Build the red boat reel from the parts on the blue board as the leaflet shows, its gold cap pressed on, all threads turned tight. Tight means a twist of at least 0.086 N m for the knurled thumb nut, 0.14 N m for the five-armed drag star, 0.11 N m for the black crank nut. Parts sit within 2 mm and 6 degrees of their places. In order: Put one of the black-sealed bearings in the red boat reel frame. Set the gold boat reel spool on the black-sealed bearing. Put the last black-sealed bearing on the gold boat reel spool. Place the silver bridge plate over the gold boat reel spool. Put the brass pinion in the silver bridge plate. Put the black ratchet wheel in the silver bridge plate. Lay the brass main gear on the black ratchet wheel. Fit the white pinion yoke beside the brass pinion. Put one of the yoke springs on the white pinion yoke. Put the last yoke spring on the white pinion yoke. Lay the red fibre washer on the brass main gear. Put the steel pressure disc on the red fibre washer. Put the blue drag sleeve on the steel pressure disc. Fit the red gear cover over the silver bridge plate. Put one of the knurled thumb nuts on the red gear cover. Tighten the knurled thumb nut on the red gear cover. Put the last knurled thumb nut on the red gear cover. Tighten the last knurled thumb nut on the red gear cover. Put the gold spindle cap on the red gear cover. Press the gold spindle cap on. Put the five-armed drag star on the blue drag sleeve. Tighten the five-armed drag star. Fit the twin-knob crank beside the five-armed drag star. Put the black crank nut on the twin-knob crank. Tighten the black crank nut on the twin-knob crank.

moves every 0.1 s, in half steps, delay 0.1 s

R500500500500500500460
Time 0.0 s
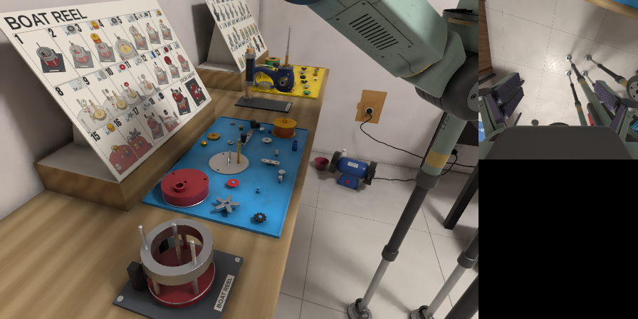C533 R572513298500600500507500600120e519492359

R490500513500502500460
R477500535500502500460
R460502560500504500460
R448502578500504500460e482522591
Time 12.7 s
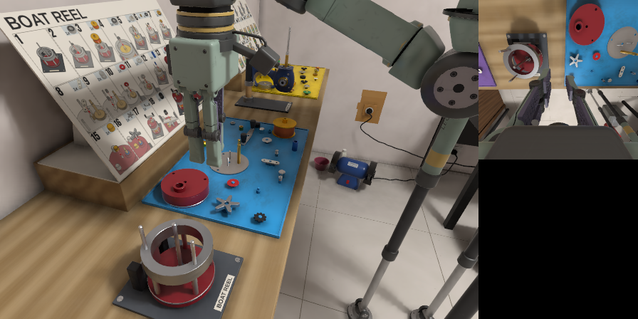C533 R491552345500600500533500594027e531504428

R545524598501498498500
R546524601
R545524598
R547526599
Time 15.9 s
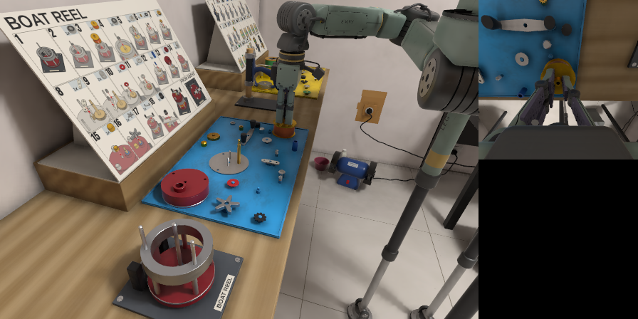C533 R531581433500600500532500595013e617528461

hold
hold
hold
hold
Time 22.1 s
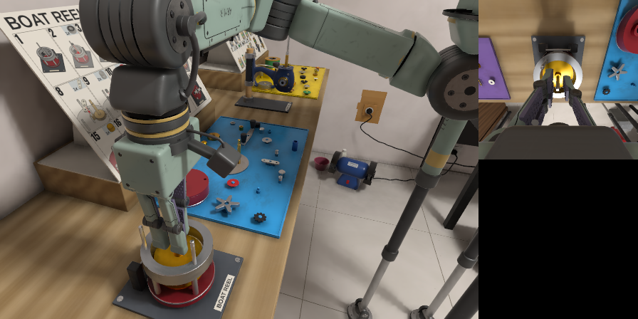C533 R478567316500600500532500595017e513512400

R501416522
R505426542
R510456571
R511490592501500498511
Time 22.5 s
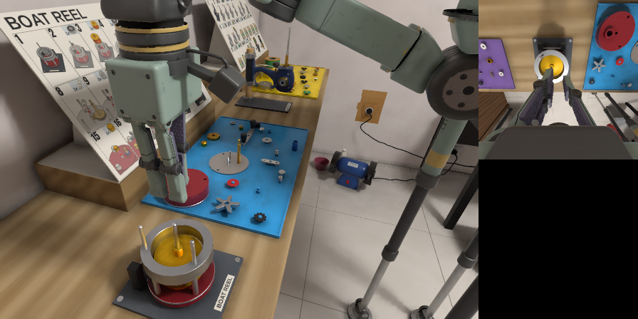C533 R479550323500600499532501595017e516504402

R512512602
R512524602
R512528602
R513530600
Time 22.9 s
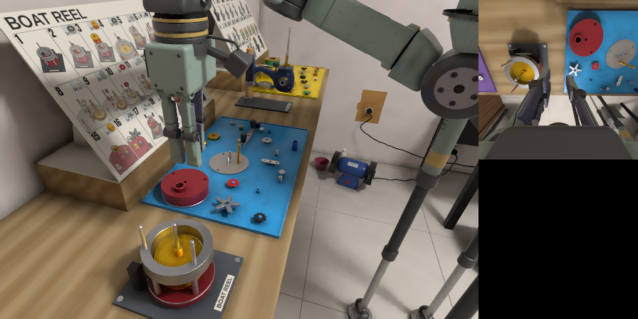C533 R481553344500600500532500595028e525506420

R514530603
R514528603e559516569
R513528600
R512528602
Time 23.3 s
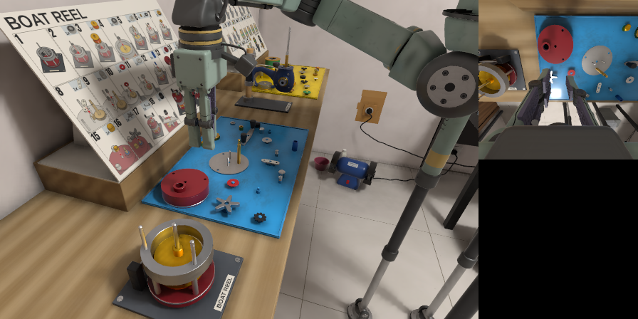C533 R484559367500600500532500595028e536510437

R512528602
R514528603
R514528603
R512528602
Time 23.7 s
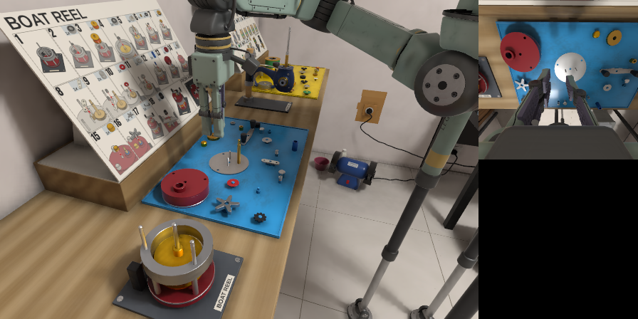C533 R487566392500600499532500595028e554518452

R512528599
R513530600
R514528603
R514528603502500501500
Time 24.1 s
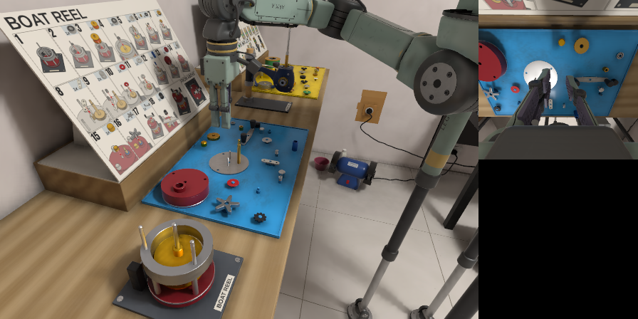C533 R490572411500600499532500595028e564522457

R513528600
R513530600
R513534598
R511538592
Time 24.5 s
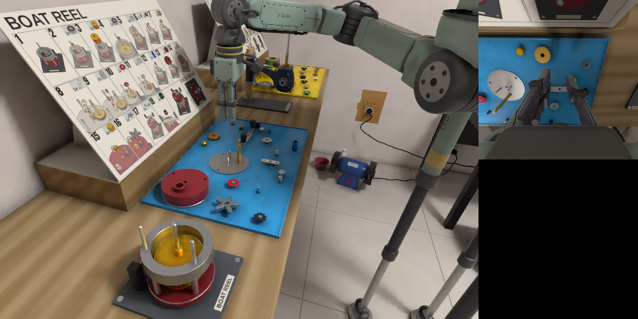C533 R493578433500600500532500595028e577527462

R509536572
R507530548
R504518521
hold
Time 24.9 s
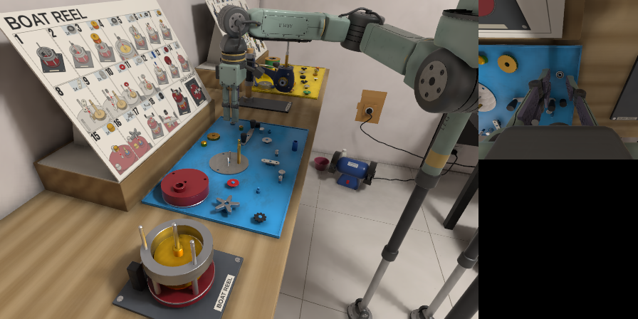C533 R495585446500600500532500595028e583531463

hold
hold
R497508501
R495518501
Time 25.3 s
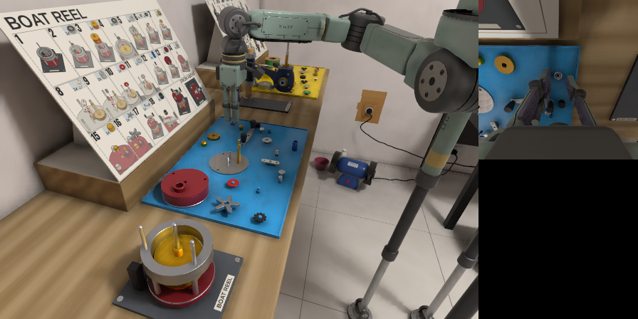C533 R495585446500600500532500595028e583531463

R495522501
R497518501
R500512500
hold
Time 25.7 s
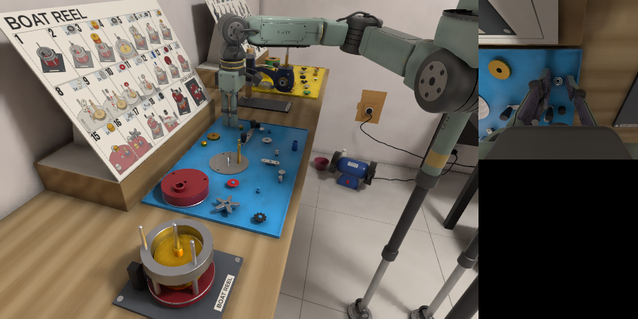C533 R494590447500600500532500595028e583533463

hold
hold
R500500500500500500472
hold
hold
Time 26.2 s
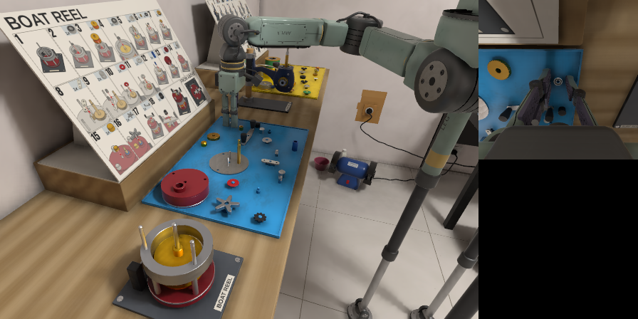C533 R494590447500600500532500595024e583534463

hold
hold
hold
hold
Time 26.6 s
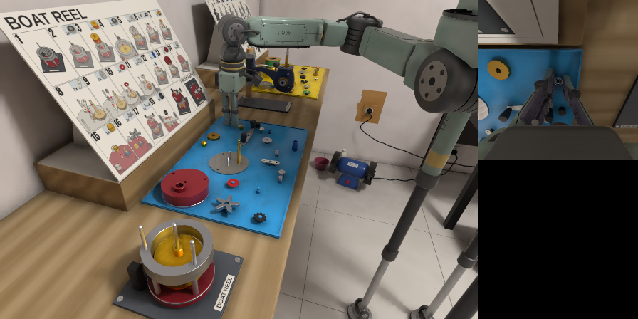C533 R494590447500600500532500595015e583534463

hold
hold
hold
R499474497
R501446491
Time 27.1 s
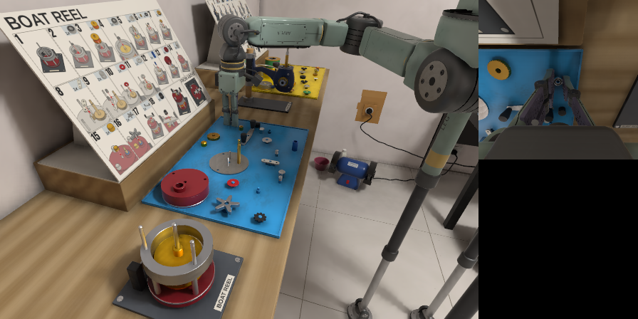C533 R494590447500600500532500595014e583534463

R498430476
R495428458
R490438434
R489454412
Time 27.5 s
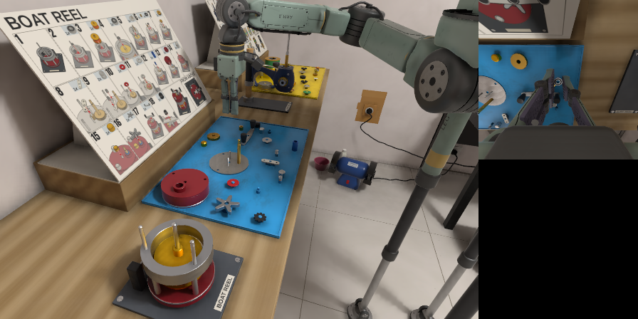C533 R493576442500600500532500595014e581526462

R487470402
R488480401
R488484398
R488484398
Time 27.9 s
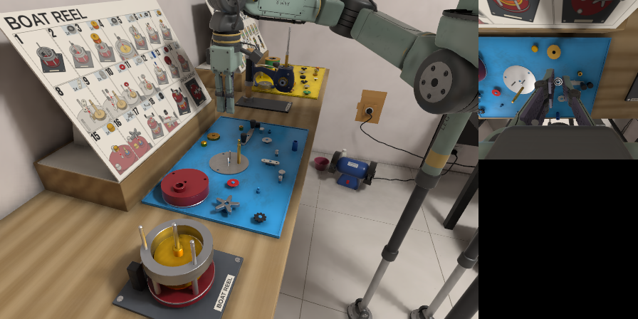C533 R491568419500600501532499595014e569520458

R487484395
R486484397
R487484400
R488484398
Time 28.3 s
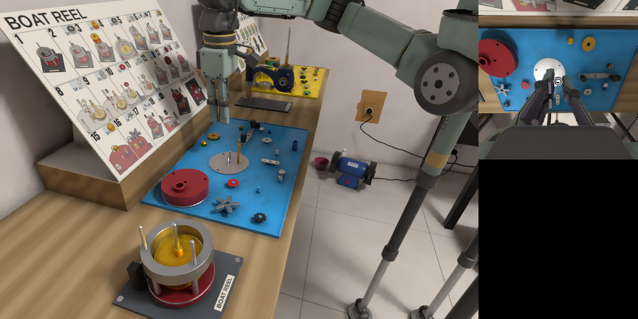C533 R488565399500600501532499595014e559517454

R488484398
R488484398
R487484395
R486484397
